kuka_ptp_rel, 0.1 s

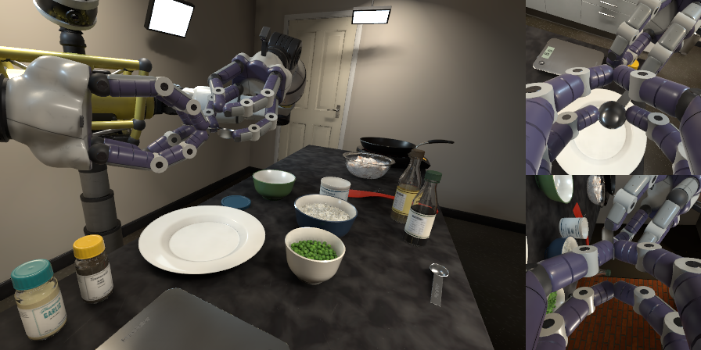R joints 82 26 -71 78 -37 44 118, 827 108 262, 3 99 -13, 0 13 99, 0, tips 29 -10 233, 29 11 234, -29 10 233, -29 -9 233. L joints 83 52 -60 100 -72 57 -94, 810 194 275, 39 -78 -49, -81 -54 22, 0, tips 29 11 234, 29 -12 234, -29 -31 234, -29 29 234. Torso joints 524. Camera 1274 -78 337, -73 60 -33, 61 79 6

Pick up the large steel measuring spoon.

R: SET_index({index_x -1.0, index_y -1.0, index_z 0.0})
